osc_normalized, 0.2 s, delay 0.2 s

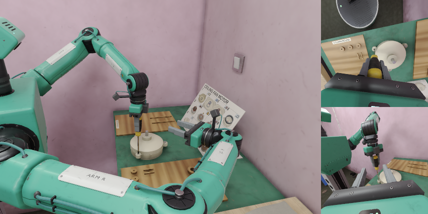R 590 -163 262, -42 91 -3, 91 42 1, 50. L 506 15 190, -1 1 -100, 58 81 0, 29. Base. Camera 207 -744 651, 43 80 -41, 88 -47 2

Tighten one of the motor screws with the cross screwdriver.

[0.000, 0.000, 0.000, 0.000, 0.000, 0.000, 0.08, 0.001, -0.006, 0.000, -0.009, -0.008, -0.655, 0.66, 0.000, 0.000, 0.000]
